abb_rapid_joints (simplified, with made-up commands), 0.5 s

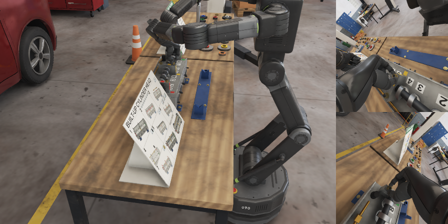R joints 94 12 -113 74 78 -100 144, 530 -142 189, 1 0 -100, 13 -99 0, 1, tips 14 35 124, 17 57 126, 7 45 63, -10 43 56, -22 42 51. L joints 84 24 -96 72 125 -73 -84, 462 50 190, 0 0 -100, 55 84 0, 1, tips 17 -35 124, 17 -57 125, 7 -45 63, -10 -43 56, -22 -42 51. Torso joints 389. Base. Camera 190 1529 860, 17 -82 -55, -98 -19 -1
T_ROB_R: MoveAbsJ [94.1,12.5,-112.9,74.2,77.7,-99.6,144.0], v10, fine, tool0;
T_ROB_R: g_MoveTo 1.1;
T_ROB_R: Set_thumb [14.4,34.9,124.0];
T_ROB_R: Set_index [16.5,57.1,125.7];
T_ROB_R: Set_middle [6.7,44.9,63.1];
T_ROB_R: Set_ring [-10.3,42.8,56.2];
T_ROB_R: Set_little [-21.9,41.6,50.7];
T_ROB_L: MoveAbsJ [84.2,24.1,-95.7,71.9,124.7,-73.4,-83.9], v10, fine, tool0;
T_ROB_L: g_MoveTo 1.2;
T_ROB_L: Set_thumb [16.6,-34.9,124.0];
T_ROB_L: Set_index [17.3,-57.4,125.3];
T_ROB_L: Set_middle [6.5,-45.0,62.8];
T_ROB_L: Set_ring [-10.1,-43.2,55.7];
T_ROB_L: Set_little [-21.9,-41.8,51.2];
Set_torso [388.9];
Set_base [0.0,0.0,0.0];

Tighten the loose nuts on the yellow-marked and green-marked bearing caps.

T_ROB_R: MoveAbsJ [92.0,8.6,-111.3,63.4,84.4,-104.9,152.5], v100, fine, tool0;
T_ROB_R: g_MoveTo 0.0;
T_ROB_R: Set_thumb [20.5,51.8,118.0];
T_ROB_R: Set_index [18.9,40.7,119.3];
T_ROB_R: Set_middle [6.7,45.0,63.1];
T_ROB_R: Set_ring [-10.4,43.0,56.1];
T_ROB_R: Set_little [-21.2,40.8,51.2];
T_ROB_L: MoveAbsJ [83.7,18.4,-95.0,63.9,124.7,-85.1,-98.3], v80, fine, tool0;
T_ROB_L: g_MoveTo 0.0;
T_ROB_L: Set_thumb [18.7,-51.7,117.9];
T_ROB_L: Set_index [18.8,-42.0,118.6];
T_ROB_L: Set_middle [6.5,-45.0,62.7];
T_ROB_L: Set_ring [-10.2,-43.5,55.4];
T_ROB_L: Set_little [-21.4,-41.0,51.4];
Set_base [0.0,0.1,0.0];
